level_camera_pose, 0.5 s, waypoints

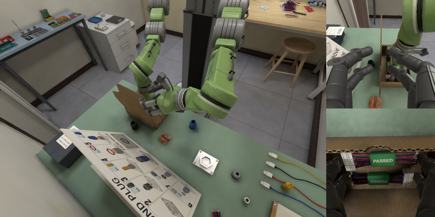R -121 607 449, -4 100 -6, 83 0 -56, 121, tips 18 -69 147, 18 68 148, -18 69 147, -18 -69 148. L -81 395 343, -72 50 48, 56 1 83, 26, tips 18 21 147, 18 -21 147, -18 -21 146, -18 21 147. Base. Camera 626, -6 80 60, 100 8 0
R470652362496600494583500444121t500500500i500500500m500500500r500500500 L480599336428550548556501583026t500500500i500500500m500500500r500500500 B500500500

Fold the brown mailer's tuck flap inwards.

R470647362496600494583500444126t500497500i500503499m500502499r500497499
